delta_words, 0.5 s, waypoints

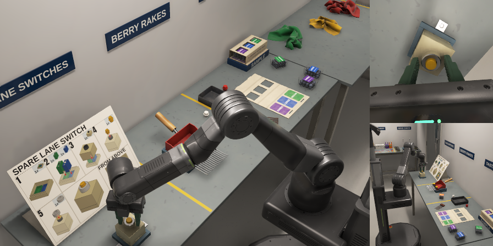R -181 1094 771, 1 100 -2, 99 -2 -13, 47. Base. Camera 1183, 0 66 75, 100 0 0

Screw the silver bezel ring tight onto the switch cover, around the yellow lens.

R right 0 tipnear 1 ccw 57 tipleft 2 close 40 B500500500
